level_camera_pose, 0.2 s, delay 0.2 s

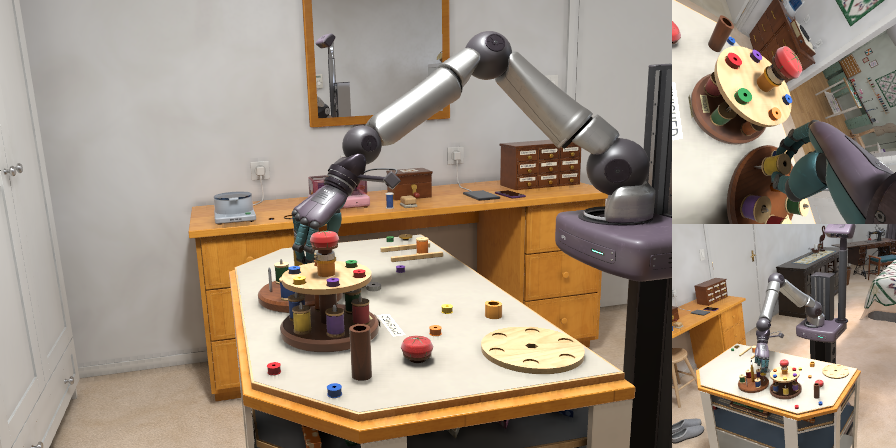R -54 323 1113, -18 98 13, -64 -1 -76, 22, tips 15 28 124, 23 66 125, 6 65 124, -10 42 56, -22 42 51. Base. Camera 432, -1 23 97, 100 5 0
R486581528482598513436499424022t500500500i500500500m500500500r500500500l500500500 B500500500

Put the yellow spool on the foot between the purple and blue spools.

R487591528482598513436499423008t501511497i499493498m500495498
